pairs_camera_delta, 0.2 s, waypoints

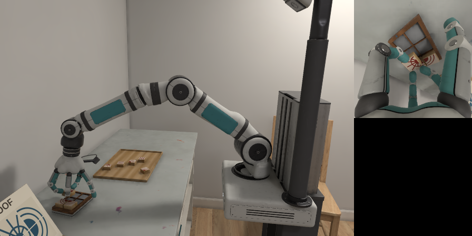R -412 279 984, -15 97 17, -29 12 -95, 33, tips 0 -27 133, 93 -30 143, 14 19 133, -14 19 133, -93 -30 143. Base. Camera 566, 1 -97 -24

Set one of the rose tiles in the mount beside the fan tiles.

position x=+0 y=+1 z=+1 rotation rx=+0.2 ry=-0.1 rz=-0.1 grip=-15 thumb thumb_x=+0 thumb_y=+5 thumb_z=-3 index index_x=+0 index_y=+0 index_z=+0 middle middle_x=+0 middle_y=-4 middle_z=-2 ring ring_x=+0 ring_y=-4 ring_z=-2 little little_x=+0 little_y=+0 little_z=+0
